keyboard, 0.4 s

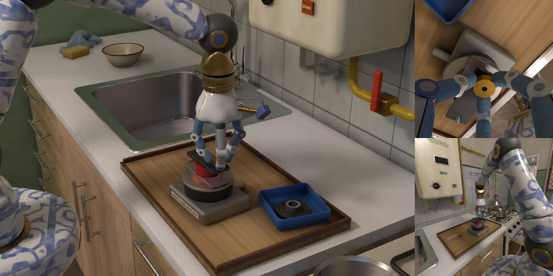R 14 522 971, 0 100 0, -83 0 -56, 22, tips 0 -18 146, 17 10 146, -17 9 146. Base. Camera 660, -1 44 90, 100 2 0

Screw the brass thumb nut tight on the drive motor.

> q28 z6 thumb 0 -6 1 index 5 3 1 middle -5 3 2
